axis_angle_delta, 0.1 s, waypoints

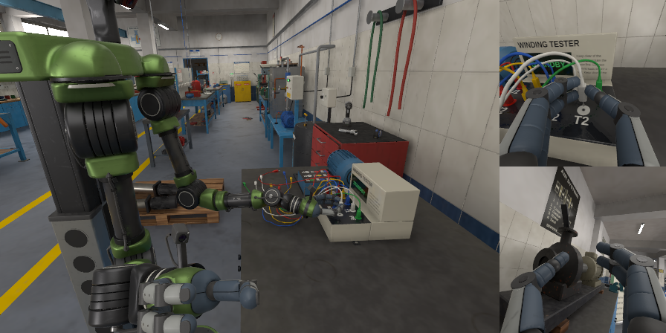R 339 -611 1340, 43 -69 58, -90 -35 26, 40, tips 0 -29 145, 12 28 147, -12 28 146. L 719 36 1060, 99 14 -5, 14 -98 -13, 6, tips 0 11 144, 12 -12 146, -12 -12 147. Base. Camera 364 -784 1531, 4 94 -35, 100 -5 -3

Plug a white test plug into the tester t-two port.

right position: 0.0 -0.1 0.1; rotation: -0.06 0.20 0.98 0.3; gripper: 4.1; thumb: 0.0 0.0 0.0; index: 0.0 0.0 0.0; middle: 0.0 0.0 0.0
left position: 0.0 0.0 -1.6; rotation: 0.99 0.13 -0.01 0.6; gripper: 0.0; thumb: 0.0 -1.6 -0.8; index: 0.0 1.4 -0.6; middle: 0.0 1.4 -0.6
base: 0.0 -0.1 0.0
